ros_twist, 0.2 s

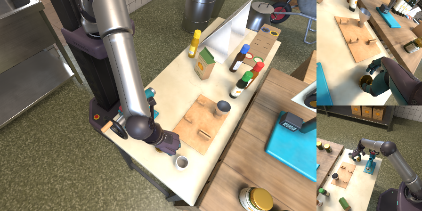R 602 -255 30, -17 -2 -99, 86 49 -16, 35, tips 15 21 124, 24 72 125, 6 71 125, -10 41 65, -22 40 59. Base. Camera 677 -454 649, -26 46 -85, 83 55 4

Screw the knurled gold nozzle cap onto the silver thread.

twist: {linear: {x: 0.000, y: 0.000, z: 0.000}, angular: {x: 0.00, y: 0.00, z: 0.00}}
gripper: {position: 0.058}
thumb: {thumb_x: 0.000, thumb_y: -0.070, thumb_z: 0.000}
index: {index_x: 0.000, index_y: 0.063, index_z: 0.000}
middle: {middle_x: 0.000, middle_y: 0.063, middle_z: 0.000}
ring: {ring_x: 0.000, ring_y: -0.005, ring_z: 0.003}
little: {little_x: 0.002, little_y: -0.003, little_z: 0.005}
cmd_vel: {linear: {x: 0.000, y: 0.000}, angular: {z: 0.00}}
